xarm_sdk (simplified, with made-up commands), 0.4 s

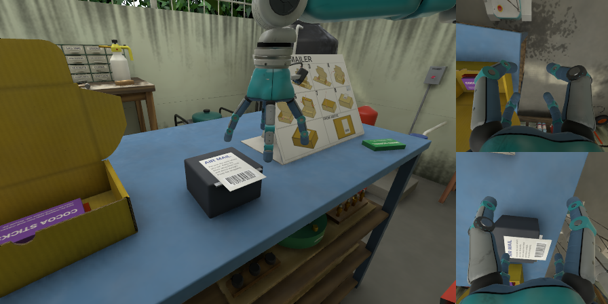R 379 -348 122, 1 -1 -100, -69 72 -1, 126, tips 0 -73 123, 72 0 123, 0 73 123, -73 0 123. L 409 217 178, -1 1 -100, -71 70 1, 64, tips 0 39 123, 39 0 123, 0 -39 123, -38 0 123. Base. Head -40 26. Camera 147 -59 269, 69 -58 -44, -64 -77 0
right.set_servo_cartesian([378.9, -348.2, 122.3, -179.3, -0.1, -136.4])
right.set_gripper_position(850)
right.move_thumb(0.0, -73.1, 123.0)
right.move_index(72.5, 0.0, 123.1)
right.move_middle(0.0, 73.0, 123.3)
right.move_ring(-72.6, 0.0, 123.4)
left.set_servo_cartesian([409.0, 216.8, 177.6, 179.2, 0.0, -134.5])
left.set_gripper_position(434)
left.move_thumb(0.0, 38.7, 122.9)
left.move_index(39.0, 0.0, 123.2)
left.move_middle(0.0, -39.0, 123.1)
left.move_ring(-38.3, 0.0, 122.9)
base.move(0.0, 0.0, 0.0)
head.move(-40.0, 26.0)

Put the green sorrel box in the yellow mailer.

right.set_servo_cartesian([348.8, -444.7, 122.1, -179.4, -0.1, -146.8])
right.move_thumb(0.0, -72.8, 122.9)
right.move_index(72.4, 0.0, 122.7)
right.move_middle(0.0, 73.2, 123.2)
right.move_ring(-72.5, 0.0, 123.5)
left.set_servo_cartesian([408.9, 216.8, 177.7, 179.2, 0.1, -134.5])
left.move_thumb(0.0, 38.8, 122.8)
left.move_index(39.1, 0.0, 123.1)
left.move_middle(0.0, -39.1, 123.0)
left.move_ring(-38.5, 0.0, 122.9)
